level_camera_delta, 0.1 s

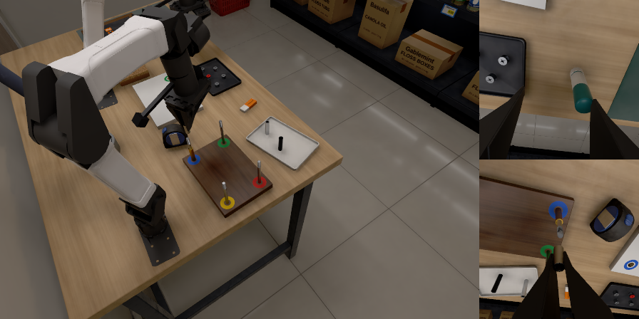R -163 522 508, 5 99 12, -87 -1 50, 11. L -236 558 1002, 3 100 1, -51 0 86, 75. Camera 1474, -5 79 61, 100 6 0

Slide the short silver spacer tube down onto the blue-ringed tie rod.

R492508496499498500490 L500500500
